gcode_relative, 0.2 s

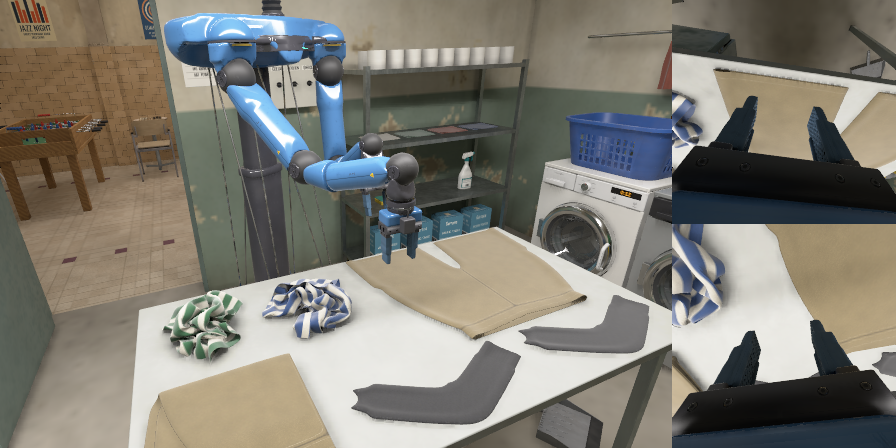R 671 -231 1012, 0 0 -100, 50 86 0, 60. L 428 39 993, 21 -12 -97, 51 86 0, 60. Base. Camera 1115 -1005 1476, -59 70 -39, 77 63 -3

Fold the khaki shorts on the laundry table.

M100 (base) 4.2 3.7 0.1
